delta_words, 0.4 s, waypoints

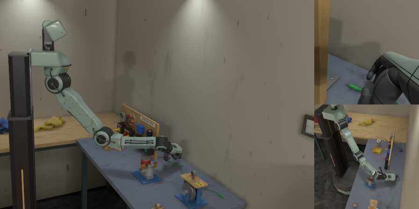R 144 796 1786, -5 90 43, 80 -22 55, 11, tips 22 35 129, 23 78 131, 8 52 89, -13 48 79. Base. Camera 830, 2 24 97, 100 -7 0

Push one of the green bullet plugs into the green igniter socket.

R left 12 down 21 away 23 tipnear 3 cw 1 tipleft 13t500500500i500501500m500500500r500501499 B500500500
